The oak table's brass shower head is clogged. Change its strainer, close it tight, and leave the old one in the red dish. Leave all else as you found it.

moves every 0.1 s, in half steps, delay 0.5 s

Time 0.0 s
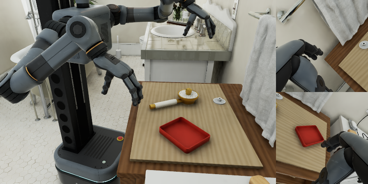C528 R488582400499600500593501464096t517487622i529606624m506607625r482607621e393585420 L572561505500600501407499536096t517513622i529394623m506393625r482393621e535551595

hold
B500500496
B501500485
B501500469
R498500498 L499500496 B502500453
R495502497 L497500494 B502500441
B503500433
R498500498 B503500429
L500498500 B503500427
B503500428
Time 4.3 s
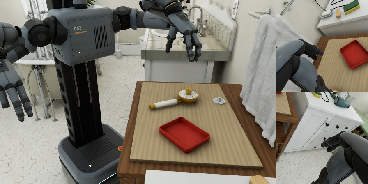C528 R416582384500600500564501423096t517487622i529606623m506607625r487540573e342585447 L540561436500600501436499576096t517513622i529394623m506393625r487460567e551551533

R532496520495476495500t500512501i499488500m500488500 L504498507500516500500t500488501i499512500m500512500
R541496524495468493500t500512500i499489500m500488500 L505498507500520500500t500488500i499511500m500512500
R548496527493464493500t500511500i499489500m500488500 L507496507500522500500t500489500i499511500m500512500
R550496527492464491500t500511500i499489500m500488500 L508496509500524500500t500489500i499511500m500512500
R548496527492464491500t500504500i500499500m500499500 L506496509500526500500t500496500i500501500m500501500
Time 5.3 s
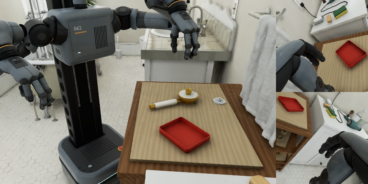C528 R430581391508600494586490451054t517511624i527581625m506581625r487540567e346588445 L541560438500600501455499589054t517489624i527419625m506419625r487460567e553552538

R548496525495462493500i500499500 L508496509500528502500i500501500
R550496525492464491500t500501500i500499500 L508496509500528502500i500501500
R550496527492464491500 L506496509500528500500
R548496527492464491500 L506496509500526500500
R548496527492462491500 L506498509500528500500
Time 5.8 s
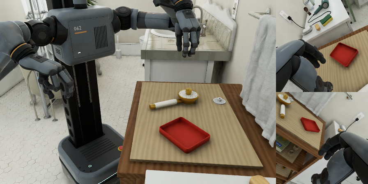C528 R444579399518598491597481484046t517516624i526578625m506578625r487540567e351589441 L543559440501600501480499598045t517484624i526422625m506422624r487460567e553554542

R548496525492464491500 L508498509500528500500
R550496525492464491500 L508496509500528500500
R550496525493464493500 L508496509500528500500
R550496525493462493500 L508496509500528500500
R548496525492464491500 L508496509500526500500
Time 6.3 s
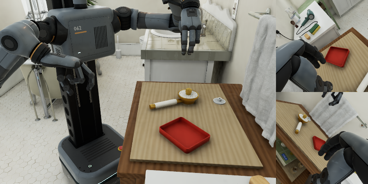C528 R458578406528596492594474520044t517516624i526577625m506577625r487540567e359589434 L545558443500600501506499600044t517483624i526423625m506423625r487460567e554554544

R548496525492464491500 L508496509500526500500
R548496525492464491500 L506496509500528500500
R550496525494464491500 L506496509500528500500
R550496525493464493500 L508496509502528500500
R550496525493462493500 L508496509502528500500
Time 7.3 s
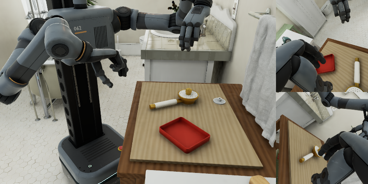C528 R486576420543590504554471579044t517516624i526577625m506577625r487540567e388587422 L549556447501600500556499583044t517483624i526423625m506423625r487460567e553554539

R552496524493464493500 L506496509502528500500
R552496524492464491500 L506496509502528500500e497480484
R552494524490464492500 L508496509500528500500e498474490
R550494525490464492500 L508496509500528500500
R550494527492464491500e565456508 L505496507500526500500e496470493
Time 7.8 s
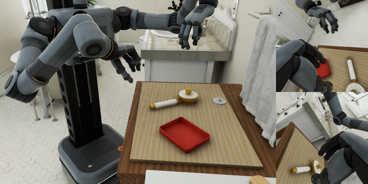C528 R500575427547587514520474594044t517516624i526577625m506577625r487540567e407583420 L551555450500600500576500565044t517483624i526423625m506423625r487460567e552553535

R550498525493464493500e560448506 L504498507500524500500e498464498
R547496521493468493500e557446509 L505496507500520500500e498468498
R540494519493472493500e549452513 L505498505502518500500e497476494
R529496515495478495500e537460511 L503498504500514500500
R518498509497488496500e522474508 L500498502500508500500e496488499
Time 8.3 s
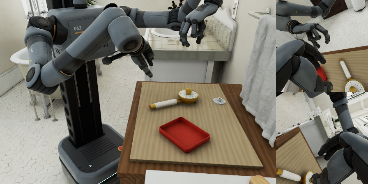C528 R514573435547585524484481597044t517516624i526577625m506577625r487540567e426574421 L553554452500600500590500543044t517483624i526423625m506423625r487460567e551547532

R509498502498496498500
hold
hold
hold
R500514500t500499500i500501500m500501500 L500512500500506500500t500499500e500498500
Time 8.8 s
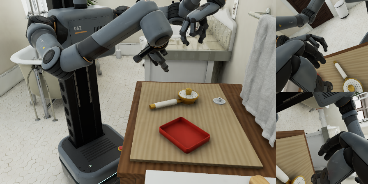C528 R524573440544584532458488590044t517516624i526577625m506577625r487540567e438562424 L554554453500600500596500527044t517483624i526423625m506423625r487460567e550541531

R498530500 L500528500500512500500t501490499i500505500m500505499r500500499e500496502
R500544500 L500544502500518500500t500497500i500502500m500502500r500501500e502504500
R500554498 L500556502500524500500t501491498i500505499m500505499r500500499e500508500
R500562500 L500568500500528500500t500503500i500501500m500500501r500500501e499512494
R500566500502500500500 L500576500500532500500i500500501e498518488
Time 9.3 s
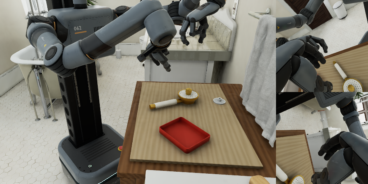C528 R525573440544584531458488590044t517516624i526577625m506577625r487540567e438563424 L554554453500600500597500526044t517483624i526423625m506423625r487460567e550540531

R500566500 L500580500500534500500i500499501e497514484
R500566500 L500578500500532500500i500499500e497516482
R500562500 L500568500500528500500e495514485
R498556500 L498560502500526500500e495508487
R498544500 L498544502500520500500m500500499e497504486
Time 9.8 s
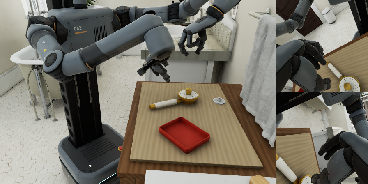C528 R525586440544584532458488590046t517516624i526578625m506578625r487540567e435570425 L554568454500600500600500505034t517477623i526427624m506427625r487460567e550543530

R500532500 L500528500500512500500
R500514500500498498500 L500514500500506500500
hold
hold
hold
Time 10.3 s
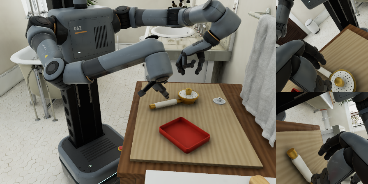C528 R525603440544584532458488590046t517516624i526578625m506578625r487540567e434577426 L554587454500600500598500478038t517480623i526426625m506426625r487460567e549546526

R500500500
R500502502 L500502500
R504510509500504500500 L500514502
R509518517500508502500 L500528502
R514526518500508502500 L502534502
R518532517 L502532502500500498500
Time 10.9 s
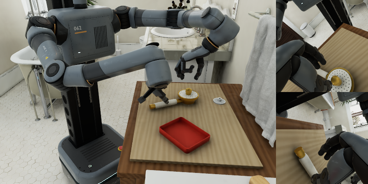C528 R525606440544584533457488589046t517516624i526578625m506578625r487540567e434577427 L554590454499600500597501474038t517480623i526426625m506426624r487460567e549546525

R517530513 L502520502
R512524510
R509520506
R507514505
R505512505
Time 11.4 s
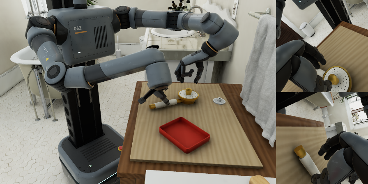C528 R527611443545584531461487591046t517516624i526578625m506578625r487540567e435580429 L555596454500600500597500474038t517480623i526426625m506426624r487460567e549550526

R505512503500500500500
R505512505
Rt501499500
hold
R505510503
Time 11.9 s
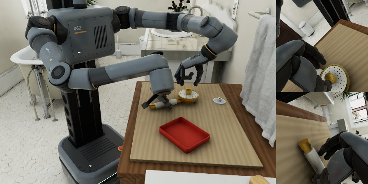C528 R530615445546584530461488591046t516516624i526578625m506578625r487540567e436581430 L554597454501600500597499474038t517480623i526426625m506426624r487460567e549550526

Rt502499500 L504502501
Rt502499501
L504502499
hold
R502512502 L501502496
L502502498
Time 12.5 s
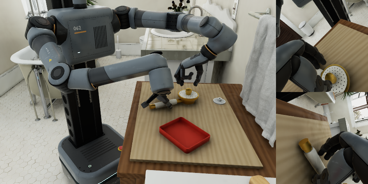C528 R530615445546584529462489592046t516516623i526578625m506578625r487540567e436581430 L554598454501600500597499474038t517480623i526426625m506426624r487460567e549550526

R502508502t500504500i500495500m500495500
R502500502
R503496504t500505500i500495500m500495500 L502508500
R503496504t500505500i500495500m500495500 L502516500
Rt500504500i500495500m500495500 L500520500
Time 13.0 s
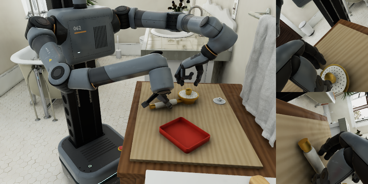C528 R530615445546584529462490592046t517516624i526578625m506578625r487540567e436581430 L555598454501600500597499474038t517480623i526426625m506426624r487460567e549550526

Rt500504500i500495500m500495500 L498522498
Rt500500499i500495500m500495500 L498524498t500495500i500505500m500504500
Rt500499500i500495500m500495500 L500526500
Rt500499500i500495500m500495500 L500518502i500505500m500504500
Ri500495500m500495500 L500508500t500496500i500505500m500504500
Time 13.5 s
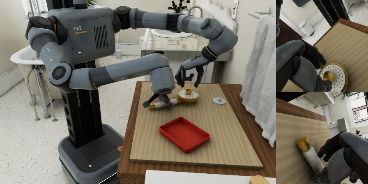C528 R531615446545584530461488591034t517521624i526571625m506571625r487540567e437581430 L555600454500600500597500474038t517480623i526426625m506426624r487460567e549551526

Ri500495500m500495500 Li500505500m500504500
Ri500495500m500495500 Lt500496500i500505500m500504500
Ri500495500m500494500 Lt500496500i500505500m500504500
Ri500499500m500494500 Lt500501500i500505500m500504500
Rm500494500 Li499505500m500504500
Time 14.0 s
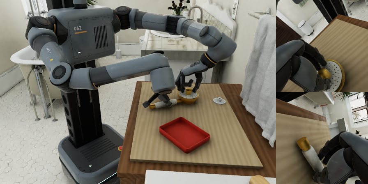C528 R531615446545584530461488591026t517521624i525563625m506563625r487540567e437581430 L555606454500600500597500474029t517476623i526431625m506430624r487460567e549554526

Rt501514498i499493498m500495498r500500499 Lt500499500i500501500m500499500
Rt504537488i499482493m500486491r500500497 Lt502476492i499510496m500508496r500500498
Rt508554472i498473486m500477483 Lt505455479i498521491m500519491r500500497
Rt509556466i498471483m500475481r500500497 Lt509446465i498529485m500526485r500500497
Rt510557465i497468482m500472480r500500497 L496498501r500500497
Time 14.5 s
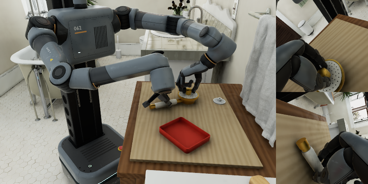C528 R530614446545584530461488591020t516520624i525558625m506555625r487540567e437581430 L555606454500600500597500474020t517474624i525438625m506436624r487460567e549554526

Rm500471480r500500497 Lt509448466i498530485m500527485r500500497
Rt510555466r500500497 Lr500500497
Rr500500497 Lr500500497
hold
Rm500471479r500501498 L498500498500498502500m500527484r500499497
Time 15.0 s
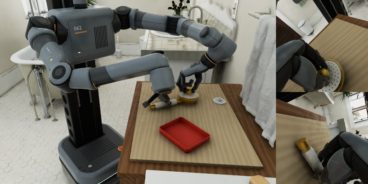C528 R530614446545584530461488591014t516525623i524557625m506555625r487540563e437581430 L555606454500600500597500474014t517469623i525440624m506437624r487460564e549554526

L496500499500486502500e504496511
L496500499500474500500
Ri497467481r500501498 L496498499498458500500t511448465i498528485r500499498
L496498499498444500500
L495498497500438500500e516492562
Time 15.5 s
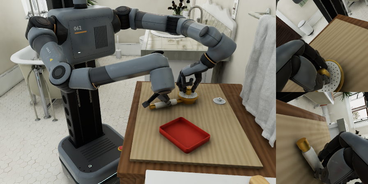C528 R530614446545584530461488591014t516526623i524557625m506555625r487540559e437581430 L555606454500600500597500474014t516469623i525441625m506438624r487460560e549554526

L495498497500440500500
L496498499498452502500
L496498499498466502500
L496500499500480500500
hold
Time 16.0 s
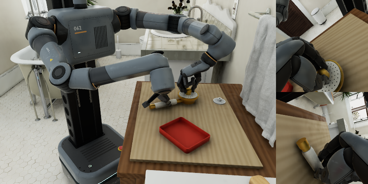C528 R530614446545584530462488591014t516526623i524557625m506555625r487542556e436580430 L555606454500600500599500510014t515469623i525441624m506438624r487458556e552553537

hold
hold
L498498498500482500500t510452471i498525488m500524487r500499500
L495498497500460500500t509457477i498521490m500521490r500499499e505484538
L495498497500436500500t508462482i499518492m500518492
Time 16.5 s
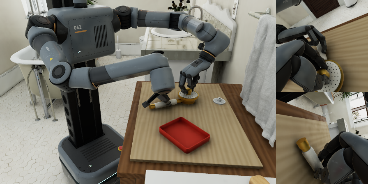C528 R530614445545584530462488592014t516526623i524557625m506555625r487542556e436580430 L554606454500600500590500543014t515470623i525441624m506438624r487458556e554552545

L495498497500418500500t507468487i499515494m500514494
L495500497500412500500t505473490i499512495m500512495
L497500496500410500500t504476491i499511495m500511495
L497500496498414500500t504477492i499510496m500510496r500500501
L495500497498418500500t504478493
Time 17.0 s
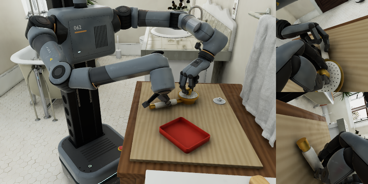C528 R530614445546584530462488592014t516526623i524557625m506555625r487542556e436581430 L554606454500600500579500561014t516470623i525441624m506438624r486457556e555549553

L495498497500416500500t503478493i499510497m500509496e499510515
Rt511555466m500470478r500501500 L497498494500412500500t503479493i499509497
L498498492498408498500
L499498494498406498500
L501498494500404498500
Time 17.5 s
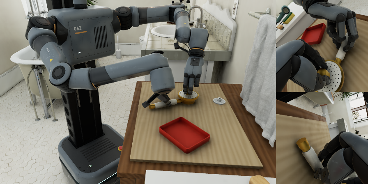C528 R530614446545584530462488591014t516526623i524557625m506555625r487542556e437581430 L554606453499600501510500599015t518471623i525441624m506438624r486457556e553544566

L501498494500406500500t503481494i499508497
L501498496500420500500t502491498i500504499m500504499e500516429
L499498496502438498500t500501500i500501500m500501500
L500496498502460498500i500499500m500499500
Lt500502500i500498500m500499499
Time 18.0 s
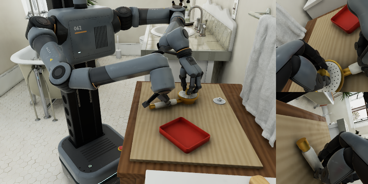C528 R530614446545584530461488591014t516526623i524557625m506555625r486543556e437581430 L554606453499600500433499574015t517471623i525441624m506437624r486457556e554551559

L500500502502496500500t500502500i500497500m500499499
Lt500503500i500497500m500499499
L501500504t500506500i501491500m500494500r500502504
Lt500505500m500493500r500501505
L501500504500514500500t500503500i501494500m500495500r500501505
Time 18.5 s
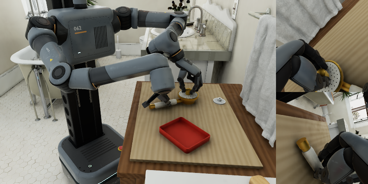C528 R530614446545584531461488591014t516526623i524557625m506555625r486543556e437581430 L554605452500600499403500526019t517472623i525440625m506434625r486457556e554554548

L501500504500534500500i500497500m500499500r500501506
L501498504500562500500m500501500
L501500504500586500500r500501504e500474573
L500498502500600500500
L498498502500604500500
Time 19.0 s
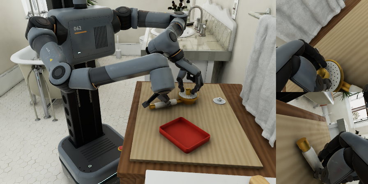C528 R530614446545584530461488591014t516526623i524557625m506555625r486543556e437581430 L554605452500600500404500527033t517478623i526430625m506428624r487458560e554553549

L500498502498600500500e494468540
L502500502498588500500
L504500499498582500500
L504500499500580500500
L502498502500580500500e504496469
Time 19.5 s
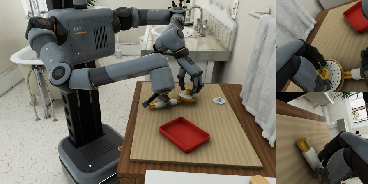C528 R530614446545584530461488591014t516525623i524557625m506555625r486543556e437581430 L554605453500600501445499583034t517479623i526428625m506428624r487460567e554548565

L500498502500586500500
L502498500500596500500
L500500500500604500500
L500500500500606500500e498526405
Re500496498 L502500500502606500500
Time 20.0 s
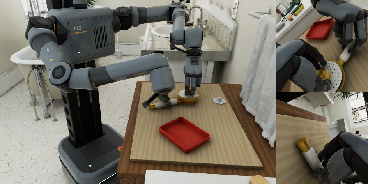C528 R530614446545584530461488591014t516525623i524557625m506555625r486543556e437581430 L555605454500600501522499598034t517479623i526428625m506428624r487460567e554544563

L502500500502604500500
L500500500502596500500t500495500i500505500m500504500
L500502502504576497500
L502500502504550497500i500505500m500504500
L502500502502522498500t500496500i500505500m500504500
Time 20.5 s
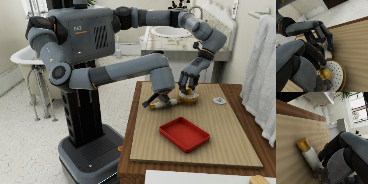C528 R530614446545584530461488591014t516525623i524557625m506555625r486543556e437581430 L555605453500600499591501542034t517479623i526428625m506428624r487460567e554550542

L502500502502506498500i500505500m500504500
Lt500496500i500501500m500504500
Lt500502500m500504500
Rt512555466i497466480 L500502500500490500500m500504500
L500502500500470500500t500497499i500503499m500500499
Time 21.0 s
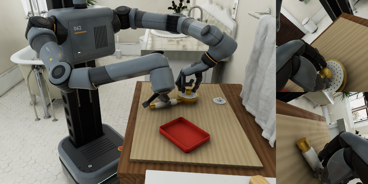C528 R530614446545584531461488591014t516526623i524557625m506555625r486543556e437580430 L555605453499600499597501475024t517474623i525434625m506432624r487460567e548552525

L500500502500444500500t501488497i499507498m500503498r500500498e520498549
L502498502500416500500t502482495i499509497m500505497r500500497
L500498502500400500500t503480494i499510497m500507497r500500497e526486601
L500498502498396500500i499511497r500500497
L500498500498394500500r500500497
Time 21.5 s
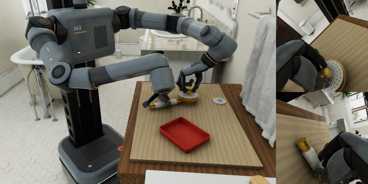C528 R530614446546584531461488591014t517525623i524557625m506554625r486543556e437580430 L555605453500600500598500480021t517474624i525435625m506438624r487460567e549552527

L498498500498394502500r500500497e502466593
L498498502498400500500t504482495r500500497
L498498502498410500500
L498498500498416500500r500499497
L498498500498420500500
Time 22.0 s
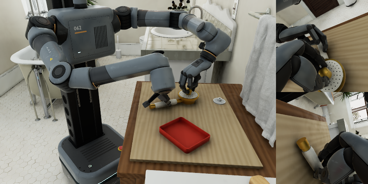C528 R530614446545584531461488591014t517525623i524557625m506554625r486543556e437580430 L555605453501600501581499559016t515470623i525436624m506438623r487460563e555549552

L498498498498422500500e498508519
L498498498500420500500r500499499e503536504
L498496498500410498500
L498498498500398498500
L498496498500396498500
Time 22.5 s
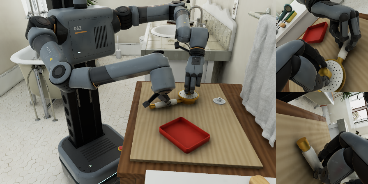C528 R530614446545584531461488591014t517525623i524557625m506554625r486543556e437580430 L555605454500600501507499600016t516470623i525436625m506438623r487459558e553541566

L500496498500400498500t503488497i499508498m500505499r500499500
L500496498500418498500t501496499i500502499m500501499r500499500
L500496498500442498500t500501500i500499500m500499500r500501500e499510443
L500496498500468500500t500501500i500499500m500499500r500501500
L500496498502494500500t500502500i500498500m500499500
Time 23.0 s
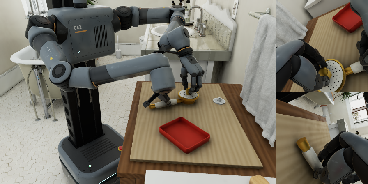C528 R530614446545584530461488591014t517525623i524557625m506554625r486543556e437580430 L555605454499600501431499572016t516470623i525436625m506438623r487458557e554550560

L500498498502522500500t500502500i500498500m500498500
L498500500500548500500t501506500i501494500m500494500r500500502
L498500500500576500500t501505500m500492500r500501505
L500500502500596498500i500497500m500494500r500501505e499472576
L500500502500604500500m500498501r500501506
